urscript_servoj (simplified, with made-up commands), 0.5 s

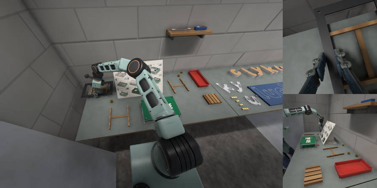R joints -9 75 52 58 -38 51 -44, 591 444 43, 0 39 -92, 100 0 0, 24. Torso joints 379. Base. Head -8 50. Camera -4 124 690, 63 -9 -77, -15 -99 0
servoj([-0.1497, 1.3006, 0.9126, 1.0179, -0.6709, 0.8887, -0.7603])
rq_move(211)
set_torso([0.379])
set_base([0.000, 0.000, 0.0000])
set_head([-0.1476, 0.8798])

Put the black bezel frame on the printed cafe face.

servoj([-0.1722, 1.0972, 0.9136, 1.3527, -0.7014, 0.7586, -0.4871])
rq_move(254)
